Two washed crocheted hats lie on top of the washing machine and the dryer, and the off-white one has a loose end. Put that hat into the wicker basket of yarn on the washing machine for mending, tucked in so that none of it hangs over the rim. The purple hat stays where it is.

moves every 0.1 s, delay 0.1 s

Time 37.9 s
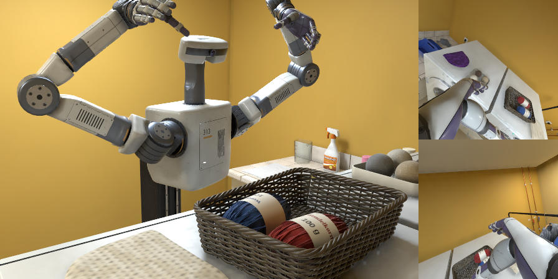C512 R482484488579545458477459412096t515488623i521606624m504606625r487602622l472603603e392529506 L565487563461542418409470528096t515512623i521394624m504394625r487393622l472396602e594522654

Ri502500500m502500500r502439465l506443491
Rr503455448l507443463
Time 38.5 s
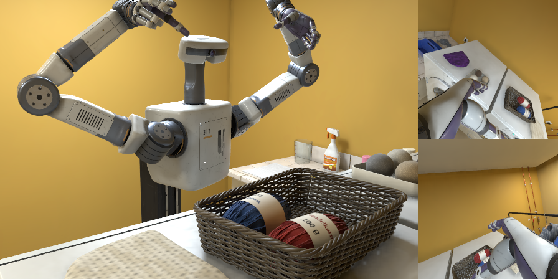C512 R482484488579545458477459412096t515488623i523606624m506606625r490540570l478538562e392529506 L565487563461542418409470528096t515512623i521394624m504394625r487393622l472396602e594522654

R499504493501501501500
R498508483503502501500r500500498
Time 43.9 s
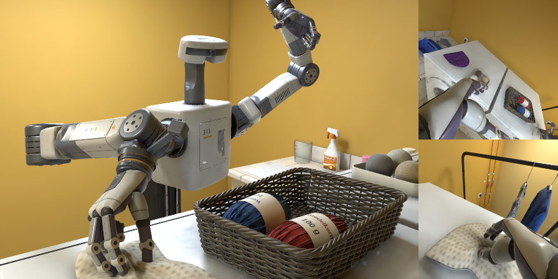C512 R472576387531588464434492425026t521532626i523570627m503576626r490540566l479539560e409554474 L565487563461542418409470528096t515512623i521394624m504394625r487393622l472396602e594522654

Ri498484496m500487498
Ri499484495m500488497
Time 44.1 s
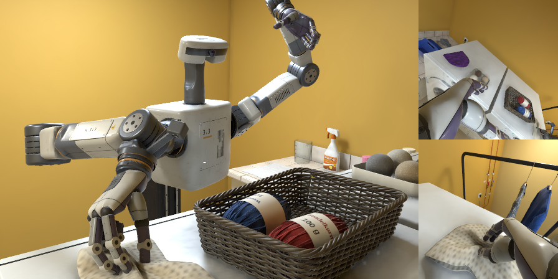C512 R472576387531588464434492425019t521533626i522563626m503570625r490540566l479539560e409554474 L565487563461542418409470528096t515512623i521394624m504394625r487393622l472396602e594522654

Ri499485495m501488497
Ri499486495m501488497
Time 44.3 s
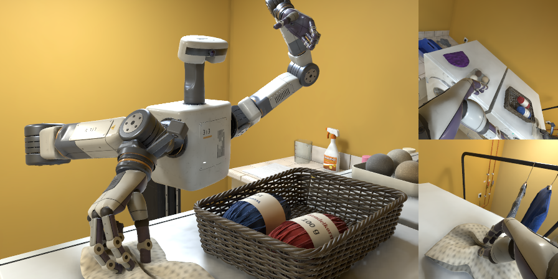C512 R472576387531588464434492425016t521531627i522557624m503566624r490540566l479539560e409554474 L565487563461542418409470528096t515512623i521394624m504394625r487393622l472396602e594522654

Rm501488497
Ri499490496m500488496
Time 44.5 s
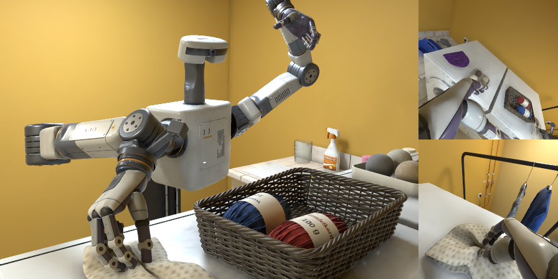C512 R472576387531588464434492425014t521529627i521554623m504561624r490540566l479539560e409554474 L565487563461542418409470528096t515512623i521394624m504394625r487393622l472396602e594522654

Rm500488496
Rm501488495
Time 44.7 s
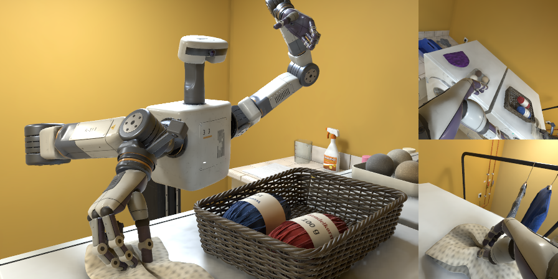C512 R472576387531588464434492425012t521528627i521552623m503558623r490540566l479539560e409554474 L565487563461542418409470528096t515512623i521394624m504394625r487393622l472396602e594522654

Rm501488495
hold
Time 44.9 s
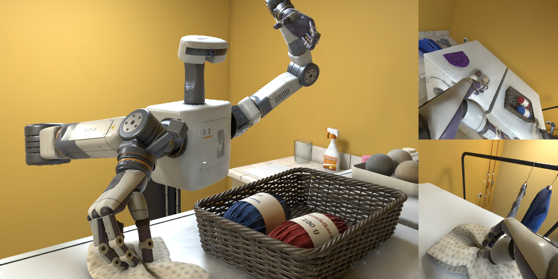C512 R472576387531588464434492425011t522527627i521551623m504556623r490540566l479539560e409553474 L565487563461542418409470528096t515512623i521394624m504394625r487393622l472396602e594522654

hold
hold
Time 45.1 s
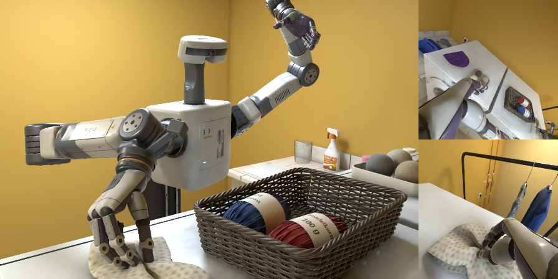C512 R472576387531588464434492425011t522527627i521551622m504555623r490540566l479539560e409553474 L565487563461542418409470528096t515512623i521394624m504394625r487393622l472396602e594522654

R501496499
R501487499
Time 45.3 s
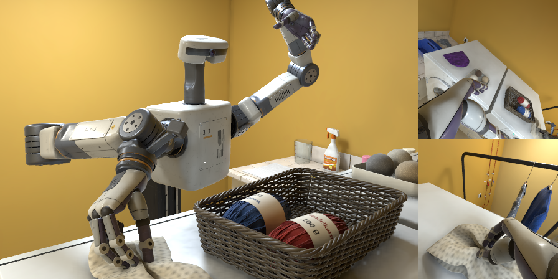C512 R472576387531588464434493425010t522527627i521551622m504554622r490540566l479539560e409554474 L565487563461542418409470528096t515512623i521394624m504394625r487393622l472396602e594522654

R501477499e506503495
R500467499e506489498
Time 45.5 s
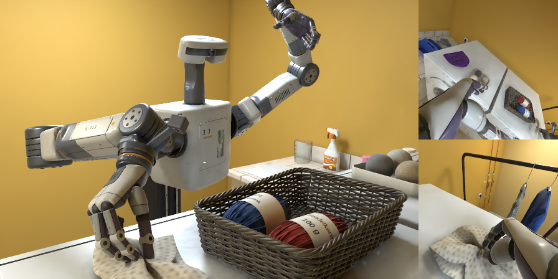C512 R472572387531588464434493425009t522527627i521550622m504552621r490540566l479539560e410555473 L565487562461542418409470528096t515512623i521394624m504394625r487393622l472396602e594522654

R499460501
R499454502
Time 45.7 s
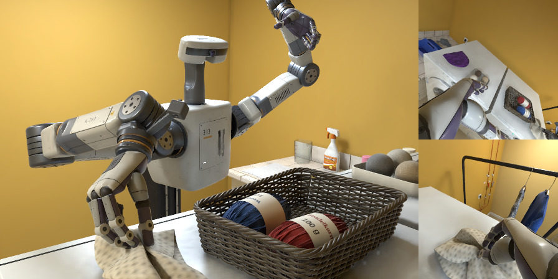C512 R472564387531588464434493425009t522527627i521550622m504552621r490540566l479539560e411550473 L565487562461542418409470528096t515512623i521394624m504394625r487393622l472396602e594522654

R500450502
R501449501
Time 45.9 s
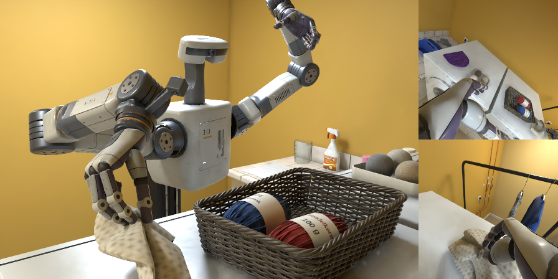C512 R472555387531588464434493425008t522527627i521550622m504551621r490540566l479539560e413542474 L565487563461542418409470528096t515512623i521394624m504394625r487393622l472396602e594522654

R501450500
R501456499
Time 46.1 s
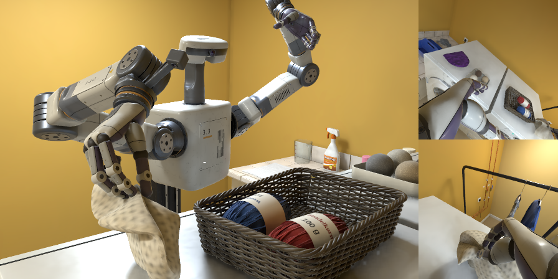C512 R472545387531588464434493425008t522527627i521550622m504551621r490540566l479539560e416534476 L565487563461542418409470528096t515512623i521394624m504394625r487393622l472396602e594522654

R500464499
R500473500
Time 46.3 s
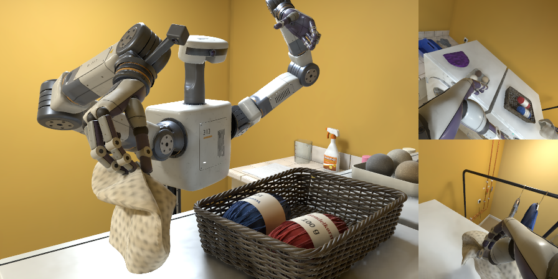C512 R472537387531588464434493425008t522527627i521550622m504551621r490540566l479539560e418529477 L565487562461542418409470528096t515512623i521394624m504394625r487393622l472396602e594522654

R499485501
hold
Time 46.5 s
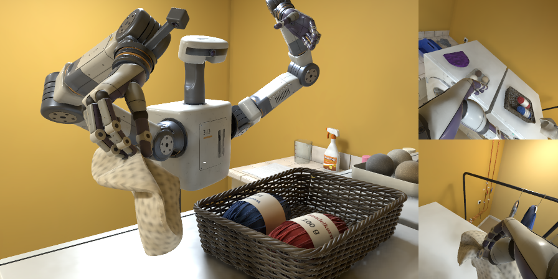C512 R472533387531588464434493425008t522527627i521550622m504551621r490540566l479539560e420527478 L565487563461542418409470528096t515512623i521394624m504394625r487393622l472396602e594522654

hold
hold
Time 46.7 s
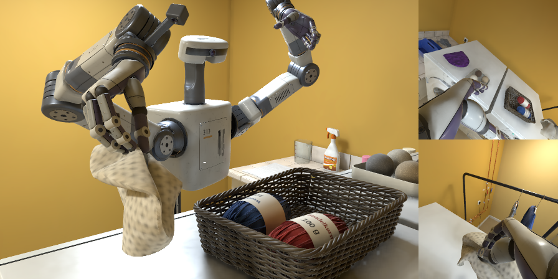C512 R472533387531588464434493425002t521531627i521549622m504548619r490540566l479539560e420527478 L565487563461542418409470528096t515512623i521394624m504394625r487393622l472396602e594522654

hold
hold
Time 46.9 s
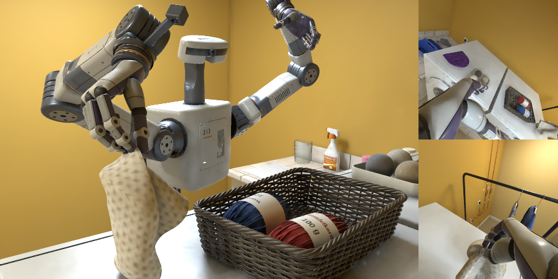C512 R472533387531588464434493425002t521531627i521549622m504547619r490540566l479539560e420527478 L565487562461542418409470528096t515512623i521394624m504394625r487393622l472396602e594522654

hold
hold
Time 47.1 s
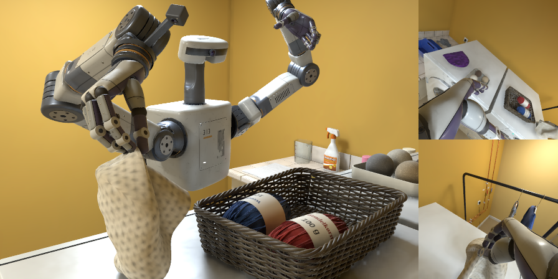C512 R472533387531588464434492425002t521531627i521549622m504547619r490540566l479539560e420527478 L565487562461542418409470528096t515512623i521394624m504394625r487393622l472396602e594522654

hold
hold
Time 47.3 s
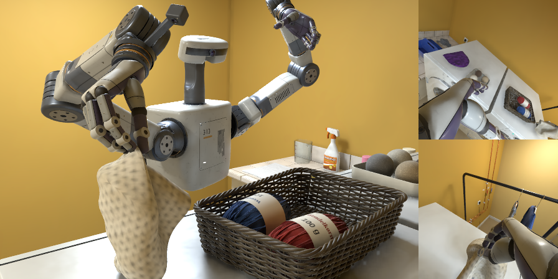C512 R472533387531588464434492425002t521531627i521549622m504547619r490540566l479539560e420527478 L565487563461542418409470528096t515512623i521394624m504394625r487393622l472396602e594522654

hold
hold
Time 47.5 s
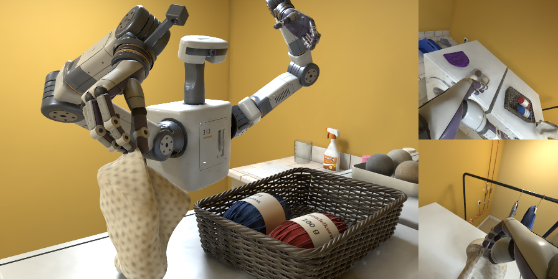C512 R472533387531588464434492425002t521531627i521549622m504547619r490540566l479539560e420527478 L565487562461542418409470528096t515512623i521394624m504394625r487393622l472396602e594522654

hold
hold
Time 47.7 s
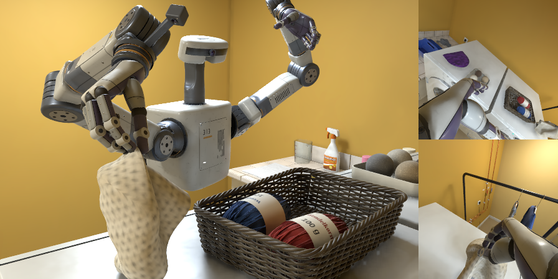C512 R472533387531588464434492425002t521531627i521549622m504547619r490540566l479539560e420527478 L565487562461542418409470528096t515512623i521394624m504394625r487393622l472396602e594522654

hold
hold
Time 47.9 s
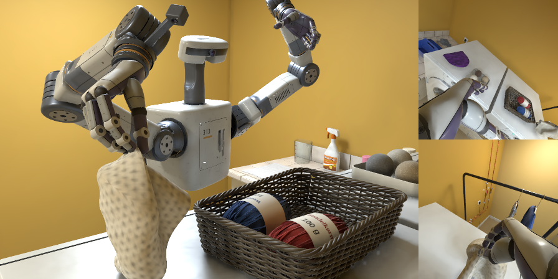C512 R472533387531588464434492425002t521531627i521549622m504547619r490540566l479539560e420527478 L565487562461542418409470528096t515512623i521394624m504394625r487393622l472396602e594522654

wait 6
R503490501500498500500
R505479503499497501500
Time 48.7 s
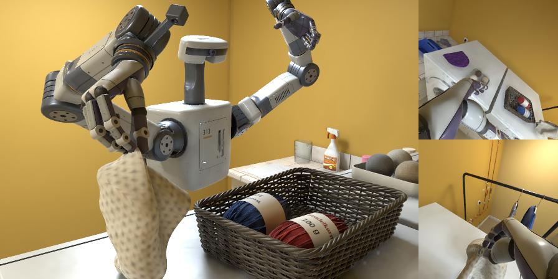C512 R472532387531588464435493425002t521531627i521549622m504547619r490540566l479539560e420526478 L565487562461542418409470528096t515512623i521394624m504394625r487393622l472396602e594522654

R509465505498496501500
R511457507498495502500
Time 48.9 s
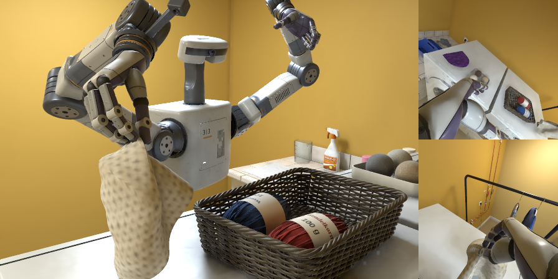C512 R474526388531588464437491423002t521531627i521549622m504547619r490540566l479539560e422523479 L565487562461542418409470528096t515512623i521394624m504394625r487393622l472396602e594522654

R516451509498494502500
R521453511498494502500
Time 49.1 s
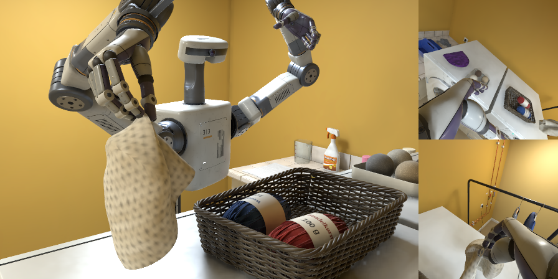C512 R478514390531588465441489420002t521531627i521549622m504547619r490540566l479539560e426518480 L565487563461542418409470528096t515512623i521394624m504394625r487393622l472396602e594522654

R529459515497494502500
R537467520497494502500
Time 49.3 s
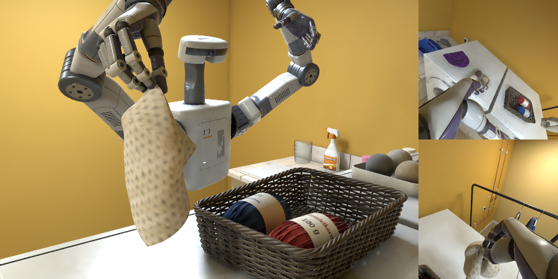C512 R482508392531588464444487418002t521531627i521549622m504547619r490540566l479539560e432512482 L565487563461542418409470528096t515512623i521394624m504394625r487393622l472396602e594522654

R545479524498493502500
R550489526498493502500
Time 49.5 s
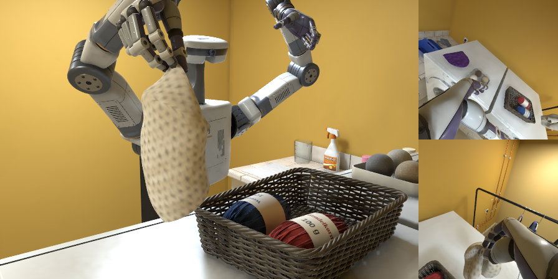C512 R490503397532588464447485416002t521531627i521549622m504547619r490540566l479539560e436509484 L565487562461542418409470528096t515512623i521394624m504394625r487393622l472396602e594522654

R553497528498493502500
R553500528497493502500
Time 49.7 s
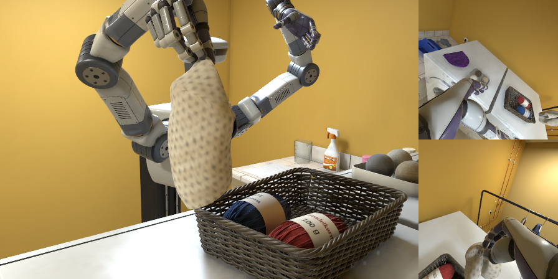C512 R501502402532588465452483414002t521531627i521549622m504547619r490540566l479539560e440506485 L565487563461542418409470528096t515512623i521394624m504394625r487393622l472396602e594522654

R554501528497493502500e520496499
R553501528498493502500e523500494
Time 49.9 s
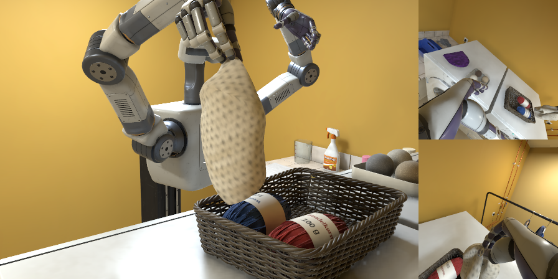C512 R512502408532588464456480412002t521531627i521549622m504547619r490540566l479539560e444505486 L565487563461542418409470528096t515512623i521394624m504394625r487393622l472396602e594522654

R552501527498493502500e526502492
R552501527498492502500e528501494
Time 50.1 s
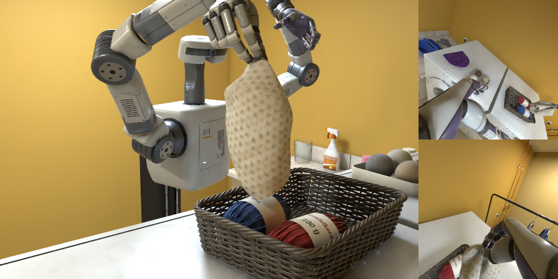C512 R523503414533588464461478411002t521531627i521549622m504547619r490540566l479539560e449505484 L565487563461542418409470528096t515512623i521394624m504394625r487393622l472396602e594521654

R553503527498493502500e530502494
R550507526498493502500e529501496
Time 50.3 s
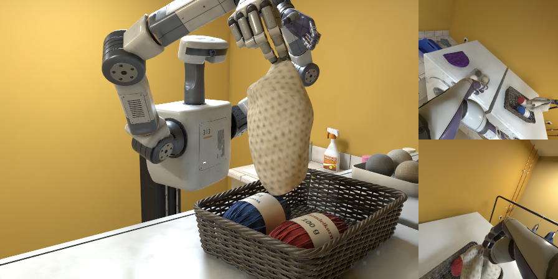C512 R533503419533588465466476409002t521531627i521549622m504547619r490540566l479539560e455505483 L565487562461542418409470528096t515512623i521394624m504394625r487393622l472396602e594521654

R543515523498494501500e522505494
R533524518499496501500e515509492
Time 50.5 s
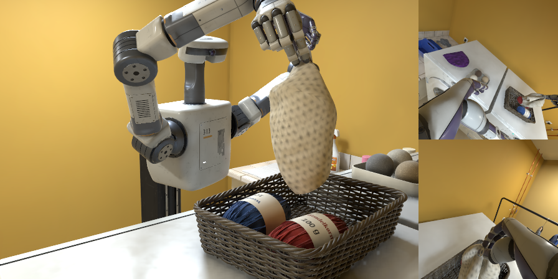C512 R543506424533588465470475408002t521531627i521549622m504547619r490540566l479539560e460506482 L566487563461542418409470528096t515512623i521394624m504394625r487393622l472396602e594522654

R521532510
R513538505
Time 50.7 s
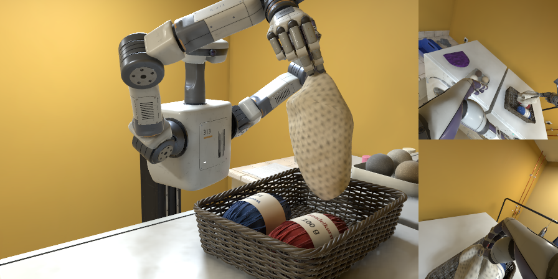C512 R548512427533588465471474408002t521531627i521549621m504547619r490540566l479539560e462508480 L566487563461542418409470528096t515512623i521394624m504394625r487393622l472396602e594522654

R506541502
R504542501
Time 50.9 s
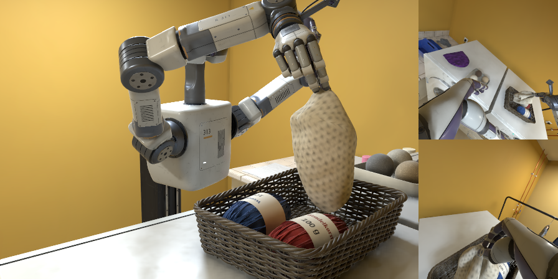C512 R549520427533588465471474408002t521531627i521549621m504547619r490540566l479539560e461510478 L565487562461542418409470528096t515512623i521394624m504394625r487393622l472396602e594522654

R502541501
R503539501
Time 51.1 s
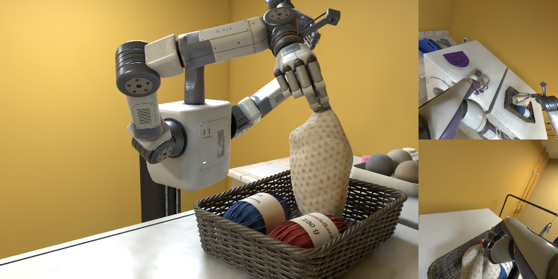C512 R550528427534587465471474408002t521531627i521549621m504547618r490540566l479539560e460512476 L565487562461542418409470528096t515512623i521394624m504394625r487393622l472396602e594522654

R503533501
R502526500
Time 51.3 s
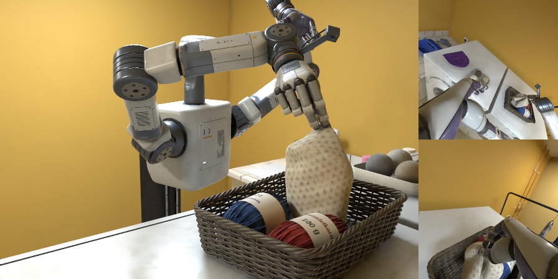C512 R551537428534587465471474408002t521531627i521549621m504547618r490540566l479539560e459514475 L565487562461542418409470528096t515512623i521394624m504394625r487393622l472396602e594522654

R500514500
hold
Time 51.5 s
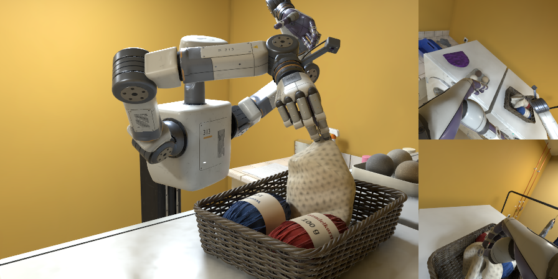C512 R551539427534588465471474408002t521531627i521549621m504547618r490540566l479539560e459515474 L565487562461542418409470528096t515512623i521394624m504394625r487393622l472396602e594522654

R500500501
hold
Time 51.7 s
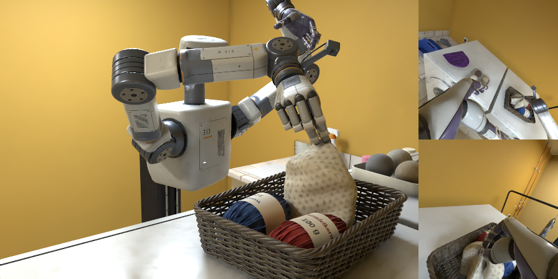C512 R550539428534588465471474408002t521531627i521549621m504547618r490540566l479539560e459515474 L565487562461542418409470528096t515512623i521394624m504394625r487393622l472396602e594522654

hold
hold
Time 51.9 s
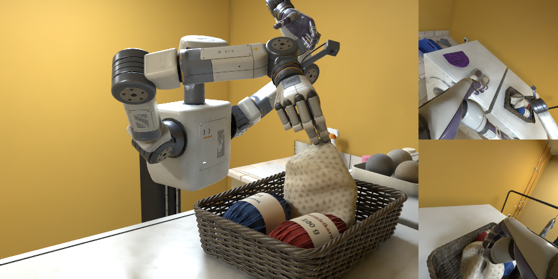C512 R551539428534588465471474408002t521531627i521549621m504547618r490540566l479539560e459515474 L565487563461542418409470528096t515512623i521394624m504394625r487393622l472396602e594522654

hold
hold
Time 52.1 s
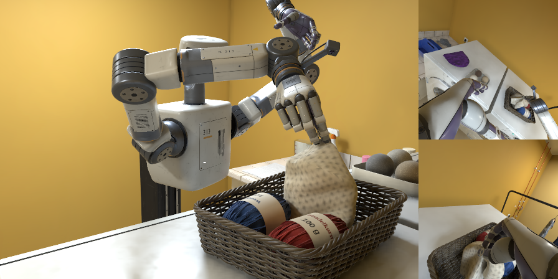C512 R551539428534588465471474408002t521531627i521549621m504547618r490540566l479539560e459515474 L565487562461542418409470528096t515512623i521394624m504394625r487393622l472396602e594522654

hold
hold
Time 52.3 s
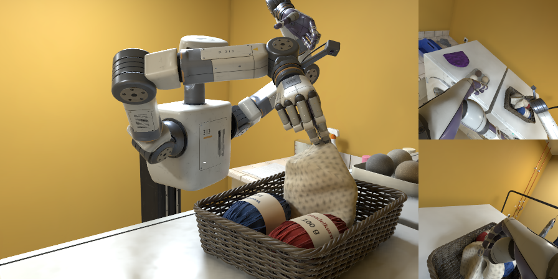C512 R551539428534588465471474408002t521531627i521549621m504547618r490540566l479539560e459515474 L565487562461542418409470528096t515512623i521394624m504394625r487393622l472396602e594522654

hold
hold
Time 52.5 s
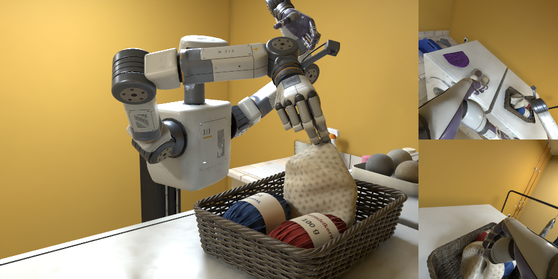C512 R551539428534588465471474408002t521531627i521549621m504547618r490540566l479539560e459515474 L565487563461542418409470528096t515512623i521394624m504394625r487393622l472396602e594522654

hold
hold
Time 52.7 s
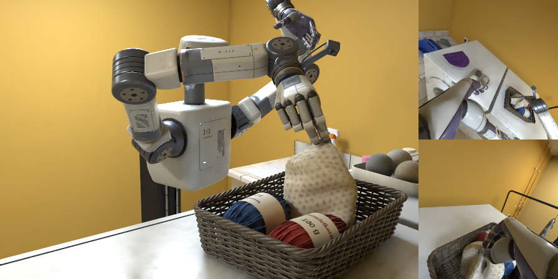C512 R551539428533588465471474408002t521531627i521549621m504547618r490540566l479539560e459515474 L565487563461542418409470528096t515512623i521394624m504394625r487393622l472396602e594522654

hold
hold
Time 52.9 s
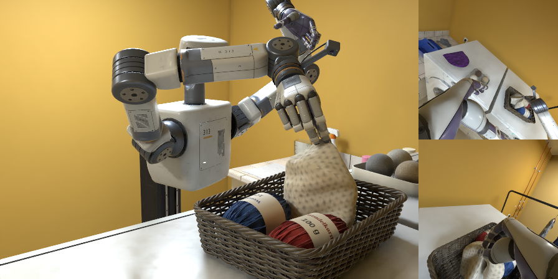C512 R551539428533588465471474408002t521531627i521549621m504547618r490540566l479539560e459515474 L565487562461542418409470528096t515512623i521394624m504394625r487393622l472396602e594522654

hold
hold
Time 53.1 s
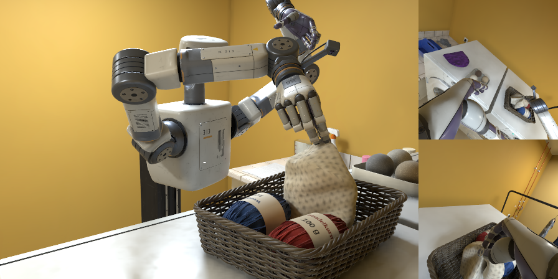C512 R551539428534588465471474408002t521531627i521549621m504547618r490540566l479539560e459515474 L565487563461542418409470528096t515512623i521394624m504394625r487393622l472396602e594522654

hold
hold
